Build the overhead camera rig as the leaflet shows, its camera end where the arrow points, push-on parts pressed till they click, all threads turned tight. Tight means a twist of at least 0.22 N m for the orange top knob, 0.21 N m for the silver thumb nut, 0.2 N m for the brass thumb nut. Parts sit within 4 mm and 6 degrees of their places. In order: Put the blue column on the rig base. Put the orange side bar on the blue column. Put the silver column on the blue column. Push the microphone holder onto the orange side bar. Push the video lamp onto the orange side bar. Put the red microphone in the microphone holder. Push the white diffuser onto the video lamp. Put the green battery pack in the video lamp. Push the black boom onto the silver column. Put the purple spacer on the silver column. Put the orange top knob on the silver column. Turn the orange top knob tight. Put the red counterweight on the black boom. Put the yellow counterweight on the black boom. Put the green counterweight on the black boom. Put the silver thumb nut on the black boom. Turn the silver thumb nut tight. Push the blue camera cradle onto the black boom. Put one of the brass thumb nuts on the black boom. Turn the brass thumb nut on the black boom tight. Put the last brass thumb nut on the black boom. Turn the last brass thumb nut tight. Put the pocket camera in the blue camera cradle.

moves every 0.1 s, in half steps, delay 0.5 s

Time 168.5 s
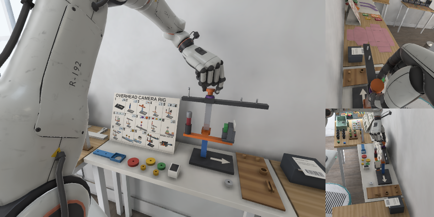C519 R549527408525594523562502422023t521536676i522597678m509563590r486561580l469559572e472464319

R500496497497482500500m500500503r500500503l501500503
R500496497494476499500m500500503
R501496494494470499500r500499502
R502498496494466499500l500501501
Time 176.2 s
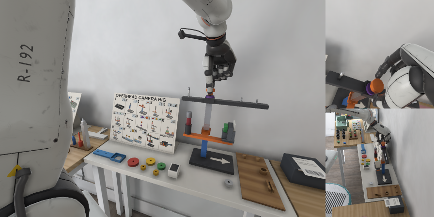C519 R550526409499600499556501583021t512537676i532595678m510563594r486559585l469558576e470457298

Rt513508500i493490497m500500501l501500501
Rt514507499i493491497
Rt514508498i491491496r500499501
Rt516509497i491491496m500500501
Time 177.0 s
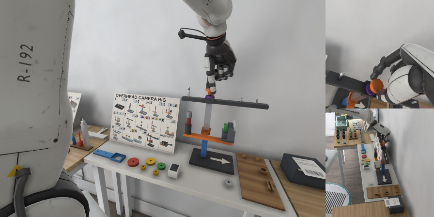C519 R550526409500600500556501583007t504546677i539585678m510563598r486559588l469558579e470457298

Rt504499499i497502499
Rt501496499i499505499
Ri501505500l500500501
Rt494498500i506502500
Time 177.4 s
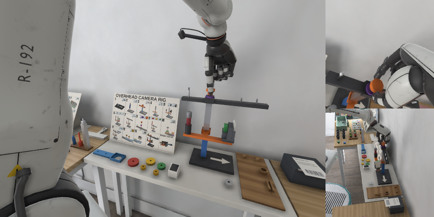C519 R550526409500600500556501583016t515540677i528591678m510563599r486558588l470558579e470457298

Rt486502500i514498500
Rt480508500i519492500
Rt482511500i516490500
Rt492511500i507490500
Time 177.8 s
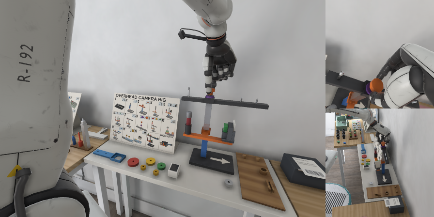C519 R550526409499600500556501583020t521537677i522594678m510563599r486558588l470558579e470457298

Rt504513499i498488498
Rt511515499i492486497
Rt513509500
Rt513508500i493490497
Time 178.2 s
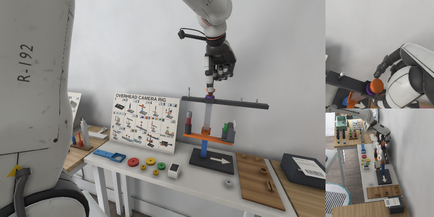C519 R550526409499600500556501583019t507538677i536594678m510563599r486558589l469558580e470457298

Rt514508499i493491496
Rt514508498i492491496
Rt515509497i491491495
Rt516510496i490490495
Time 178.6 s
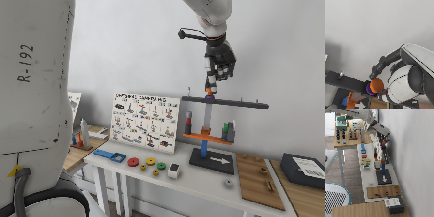C519 R550526409499600499556501583002t501549677i542583678m510563599r486558589l469558580e470457298

Rt516512496i490489495
Rt515514496i492488496
Rt513515496i495486496
Rt505500500i496501500
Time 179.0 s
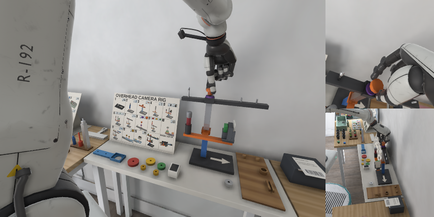C519 R550526409499600500556501583008t505546677i538586678m510563599r486558589l469558580e470457298

Rt502497500i498503500
Rt500496500i499505500
Rt496497500i503503500
Rt489500500i511500500
